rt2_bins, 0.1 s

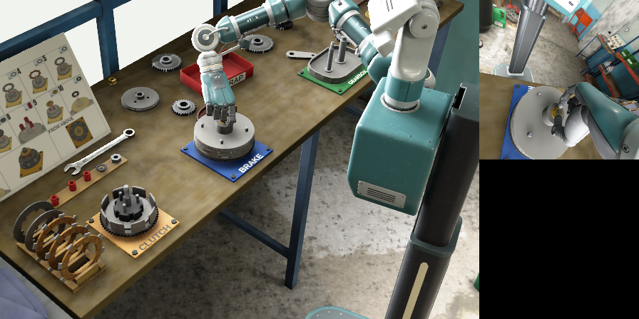R 499 -98 954, 0 -1 -100, -72 69 -1, 6, tips 16 32 107, 20 61 109, 6 45 63, -10 43 56, -22 41 51. Base. Camera -75 1145 2044, 29 -69 -67, -91 -42 3

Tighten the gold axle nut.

0 128 128 128 127 128 132 232 127 127 128 128 128 128 128 128 128 128 128 128 128 128 128 128 128 128
